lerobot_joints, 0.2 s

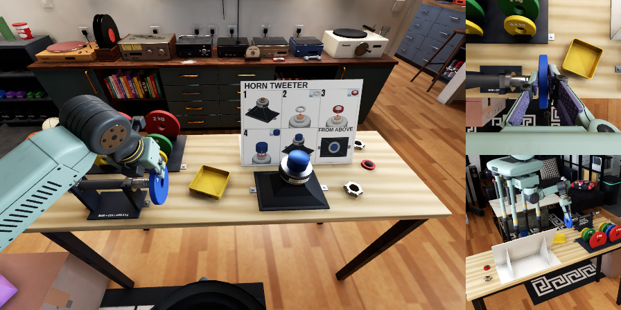R joints -83 92 65 134 87 86 -37, 633 68 956, 43 -12 -90, -26 -97 0, 16. Torso joints 619. Base. Camera 235 -25 1352, 69 -21 -70, -30 -96 0
{"j1.pos": -83.3, "j2.pos": 92.0, "j3.pos": 64.9, "j4.pos": 133.9, "j5.pos": 86.7, "j6.pos": 85.6, "j7.pos": -37.2, "grip.pos": 13, "t1.pos": 618.6, "forward.pos": 0.0, "left.pos": 0.0, "turn_left.pos": 0.0}

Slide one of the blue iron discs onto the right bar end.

{"j1.pos": -84.9, "j2.pos": 91.4, "j3.pos": 64.7, "j4.pos": 132.2, "j5.pos": 86.5, "j6.pos": 86.0, "j7.pos": -33.8, "grip.pos": 0, "t1.pos": 618.9, "forward.pos": 0.0, "left.pos": 0.0, "turn_left.pos": 0.0}
